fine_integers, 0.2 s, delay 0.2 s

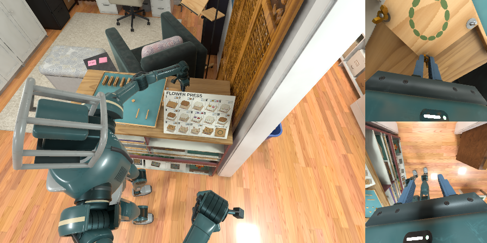R 421 -245 1243, 0 0 -100, -1 -100 0, 58. L 475 602 932, 0 -1 -100, -31 95 -1, 13. Base. Camera 330 -289 1952, 9 51 -85, 99 -15 1
42104,-24497,124252,-31379,174,-47,5788,47526,60208,93231,4876,-31026,93,1277,0,0,0

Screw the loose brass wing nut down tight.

42100,-24497,124258,-31379,173,-50,5788,47517,60203,93235,-8968,-30131,-10,1227,-24,-8,4
